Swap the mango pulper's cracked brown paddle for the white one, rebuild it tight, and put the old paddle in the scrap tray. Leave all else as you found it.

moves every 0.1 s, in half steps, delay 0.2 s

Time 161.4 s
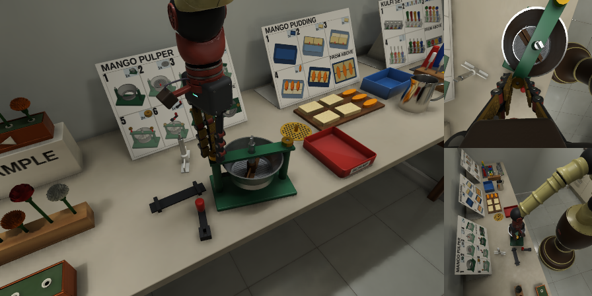C541 R487587349500600500573500431025e526454274

R501496494499378498500
R501496494499378498500
R501496494499378498500
R503496493499378498500
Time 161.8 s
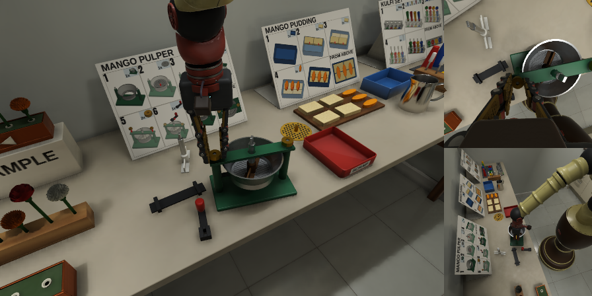C541 R487587350500600501599500514025e526454274

R503496493499380498500
R503496493499380498500
R503496493499378498500
R503496493499378498500
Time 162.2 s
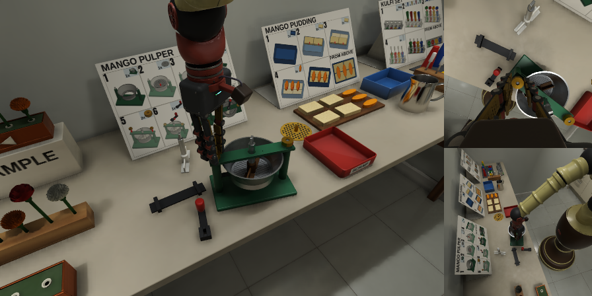C541 R487587350500600501551499586025e526454274

R503496493499378498500
R503496493499378498500
R505496492499378498500
R505496492499378498500
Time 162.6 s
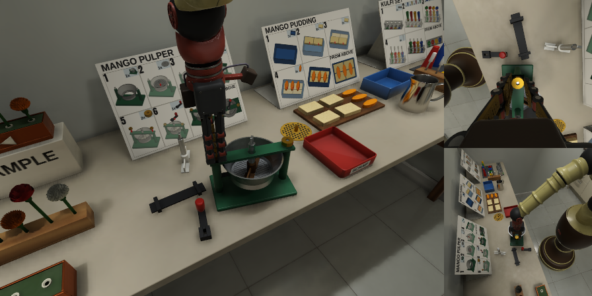C541 R487587350500600500464500593025e526454274

R506496494499378498500
R506496494499378498500
R506496494499388498515
R504496495499428498508
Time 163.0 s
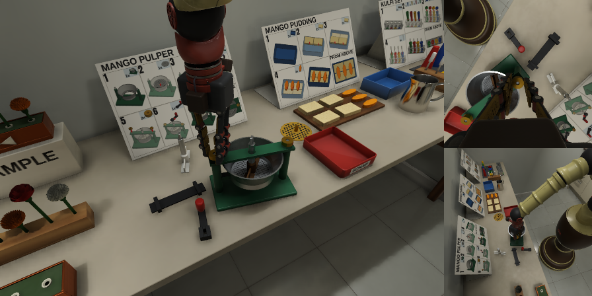C541 R487587350500600501405500530025e526454274

hold
hold
hold
R503496498500498500500
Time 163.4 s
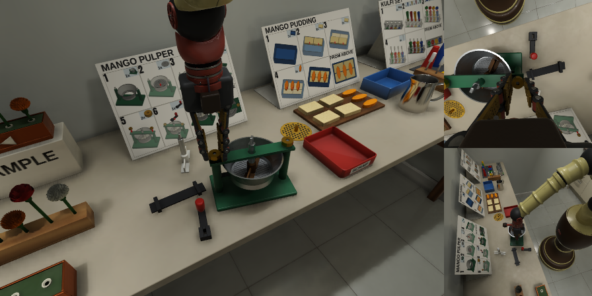C541 R487587349500600500403500477025e526454274

R503496501500506500500
R503498501500550500500
R502498499500594500500
R502496499500614500500
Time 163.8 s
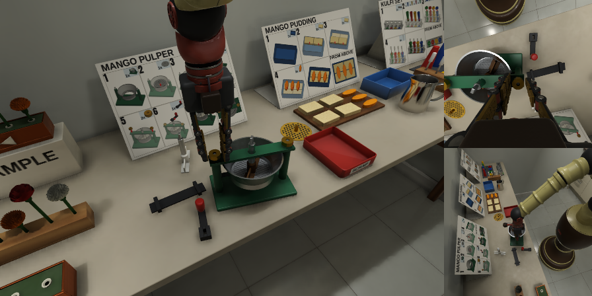C541 R487587349500600500402500479034e526455274

R502496499501620502500
R503496498501620502500
R503496498500618500500
R502496499500618500500
